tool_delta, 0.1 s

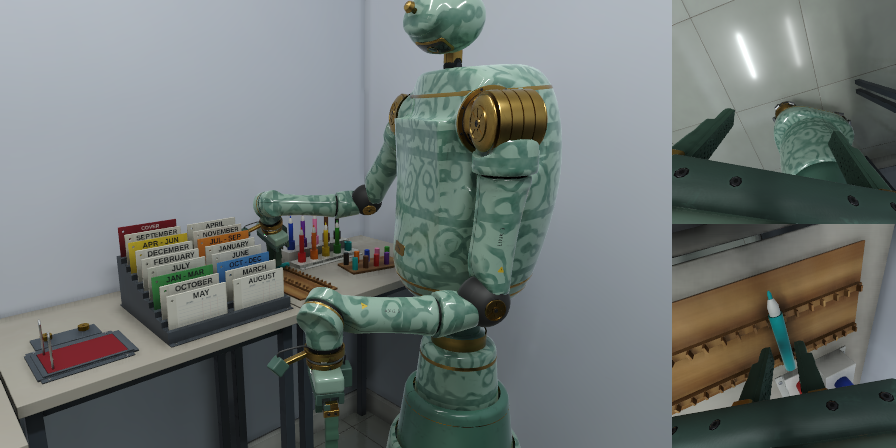R -196 468 1535, 0 92 40, -62 -31 72, 26. L -23 547 793, 0 100 0, -18 0 98, 110. Base. Camera 1321, 0 23 97, 100 1 0

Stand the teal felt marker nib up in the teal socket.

R507500514500500500500 L500500500 B500500500
